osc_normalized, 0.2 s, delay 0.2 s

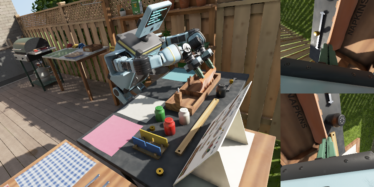R 629 -74 930, 57 0 -82, 82 0 57, 2. L 631 102 927, 57 1 -82, -82 0 -57, 2. Base. Camera 1027 -1084 1425, -61 64 -47, 77 61 -17

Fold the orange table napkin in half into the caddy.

[-0.071, 0.001, -0.057, 0.000, 0.000, 0.000, 1.00, -0.074, 0.005, -0.056, 0.000, 0.000, 0.000, 0.99, 0.000, 0.000, 0.000]
